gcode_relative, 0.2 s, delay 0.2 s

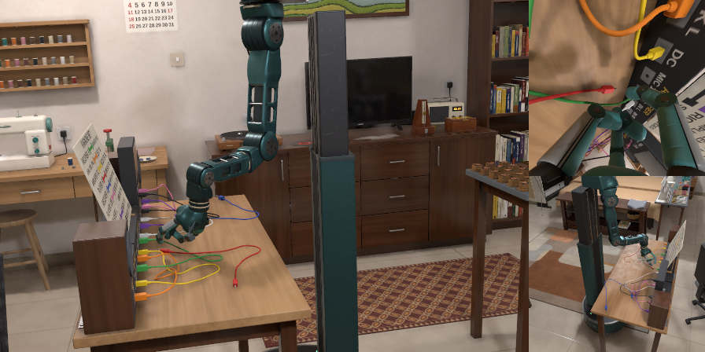R 403 138 44, 68 -31 -66, 60 -27 75, 35, tips 0 30 107, 21 12 152, -20 12 152. Base. Camera 184 1848 628, -4 -97 -23, -100 6 -5

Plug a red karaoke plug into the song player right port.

G91 G1 X-0.1 Y-0.6 Z-0.2 A0.0 B0.0 C0.0 S34.8
